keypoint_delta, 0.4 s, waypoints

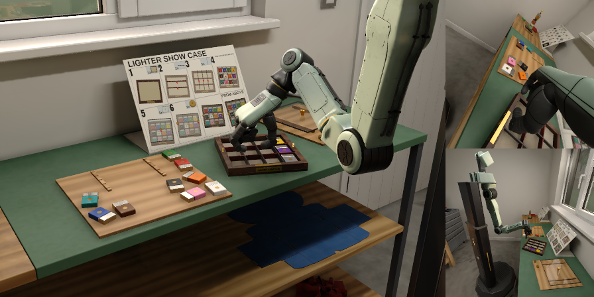R 89 552 1260, 0 100 8, -95 2 -32, 24, tips 22 26 129, 22 86 130, 8 52 90, -14 48 80. Base. Camera 629, 0 40 92, 100 -1 0

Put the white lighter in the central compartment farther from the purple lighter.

R387521432505501471518500462i500500500m500500500r500500500 B500500500
